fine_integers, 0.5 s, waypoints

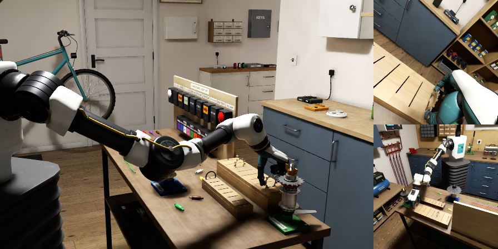R 468 -703 83, 0 0 -100, 65 -76 0, 32, tips 15 14 125, 15 78 126, 6 43 71, -9 41 63, -21 39 57. Base. Camera -752 -785 581, 93 28 -25, 29 -96 1
46761,-70328,8342,29466,10826,-36,3208,1485,1372,12471,1457,7823,12582,641,4336,7077,-947,4055,6325,-2145,3912,5729,0,0,0

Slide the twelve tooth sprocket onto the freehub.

47279,-67544,13399,29028,10879,-1979,2827,1500,1593,12454,1481,7606,12565,638,4334,7108,-952,4058,6296,-2105,3907,5768,5,-1,0
